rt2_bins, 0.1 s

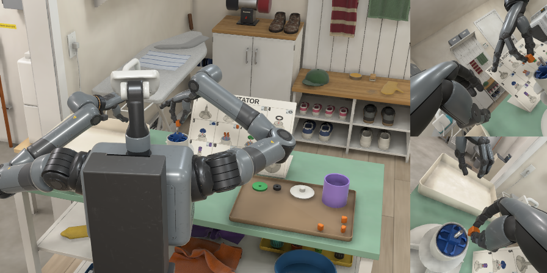R 594 -51 271, 1 2 -100, 53 85 2, 50, tips 21 46 122, 26 71 125, 6 153 101, -22 142 99. L 605 143 285, 46 -36 -81, -64 50 -58, 36, tips 17 -20 123, 26 -73 124, 6 -73 124, -15 -73 121. Base. Camera -1220 -272 1161, 88 7 -46, 8 -100 1

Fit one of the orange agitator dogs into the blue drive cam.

0 128 128 128 128 128 128 163 128 128 128 128 128 128 128 128 128 128 128 128 128 128 128 128 128 128 160 128 128 128 128 128 128 128 128 128 128 128 128 128 128 128
